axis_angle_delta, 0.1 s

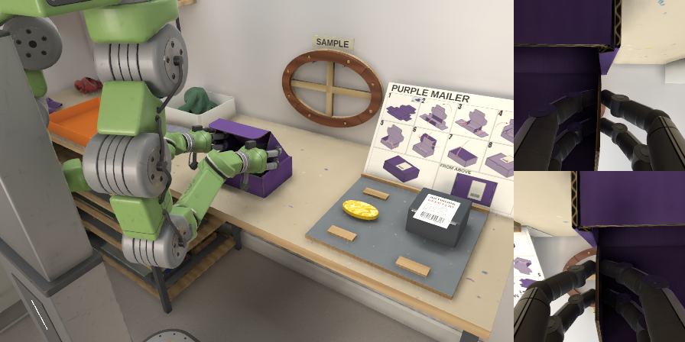R 523 -103 119, 96 2 -29, -3 100 -1, 1, tips 19 -9 146, 18 7 146, -18 8 146, -18 -8 146. L 524 106 122, 96 -1 -29, 1 100 1, 0, tips 18 6 145, 18 -7 145, -18 -8 146, -18 5 146. Base. Camera -288 -741 682, 65 56 -51, 63 -78 -7

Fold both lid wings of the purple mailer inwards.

right position: -0.3 -0.1 0.0; gripper: 0.3; thumb: 0.0 -0.1 -0.1; index: 0.0 0.2 -0.1; middle: 0.0 0.1 -0.1; ring: 0.0 -0.1 -0.1
left position: 0.0 0.0 -0.4; rotation: 0.41 0.91 -0.10 0.4; thumb: 0.0 -1.3 -0.7; index: 0.0 1.8 -1.0; middle: 0.0 2.0 -1.1; ring: 0.0 -2.2 -1.3
base: 0.0 0.0 0.0
